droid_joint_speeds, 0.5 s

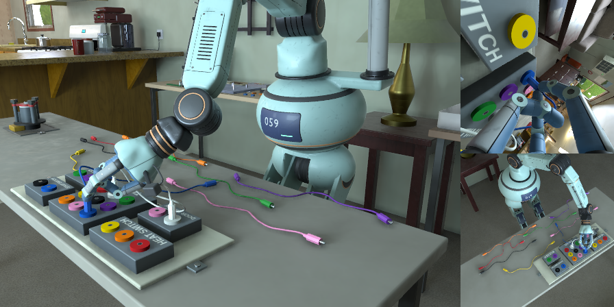R joints -17 61 83 78 -44 -33, 665 48 780, 64 -49 -60, 44 -40 80, 16, tips 0 28 100, 9 5 145, -8 6 145. Torso joints 271. Base. Camera 977 730 1068, -67 -68 -28, -71 70 -1

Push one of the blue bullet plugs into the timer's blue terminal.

[0.00, 0.02, -0.02, -0.01, 0.00, 0.01, 0.98, 0.000, 0.000, 0.001, 0.000, 0.000, 0.000, 0.000, 0.000, 0.000, 0.000, 0.000, 0.000, 0.000]
